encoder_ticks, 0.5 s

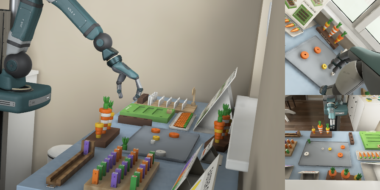R joints 0 5 125 11 0, 544 15 161, 3 0 -100, 100 0 3, 45, tips 15 17 124, 24 76 125, 6 77 125. Torso joints 487. Base. Camera 1016 -1806 515, -22 96 -18, 97 24 10
2048,2109,3469,2172,2045,45,15,17,124,24,76,125,6,77,125,487,0,0,2048

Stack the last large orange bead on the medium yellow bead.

1964,2324,3296,2143,2047,45,15,17,124,23,77,125,6,77,125,487,0,0,2048
